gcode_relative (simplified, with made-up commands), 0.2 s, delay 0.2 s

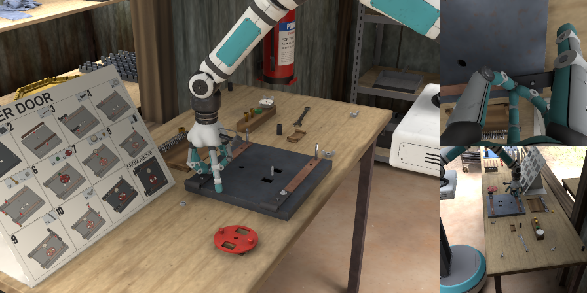R 640 146 41, 0 0 -100, 89 47 0, 8, tips 0 -12 133, 101 -33 139, 8 9 133, -7 11 133, -101 -33 138. Base. Camera -25 1143 704, 48 -76 -44, -85 -52 -3

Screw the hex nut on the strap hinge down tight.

G91 G1 X0.0 Y0.0 Z0.0 A0.0 B0.1 C-2.3 S0.0
M100 (thumb) 0.0 1.0 -2.0
M100 (index) -0.8 1.1 0.9
M100 (middle) 0.0 -1.0 -1.0
M100 (ring) 0.0 -1.0 -1.0
M100 (little) 1.3 0.1 0.3
